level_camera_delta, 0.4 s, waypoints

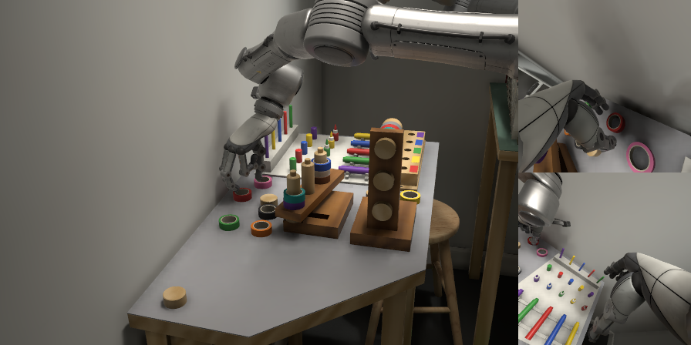R 206 314 1342, 0 100 0, -95 0 32, 104, tips 9 -10 133, 25 112 135, 7 113 135, -11 113 131. L -58 517 1086, 1 100 -1, 77 0 64, 53, tips 13 -16 134, 25 -86 135, 7 -85 136, -11 -43 71. Base. Camera 558, -2 42 91, 100 5 0

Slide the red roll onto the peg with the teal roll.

R501499499500500500500 L490506501501498501501t500501500i500501500m500500500r500499499 B500500500
